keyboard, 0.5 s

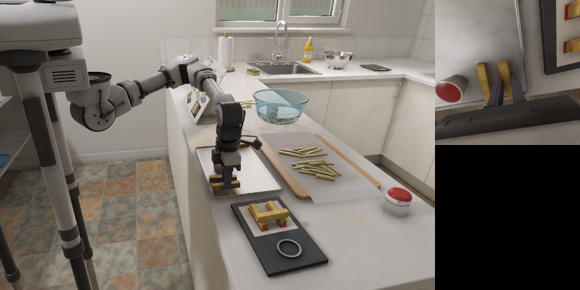R 40 515 775, 0 100 0, 25 0 -97, 17. Base. Camera 542, 1 45 89, 100 -3 0

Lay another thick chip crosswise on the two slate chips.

> d42 r50 s47 q1 x2
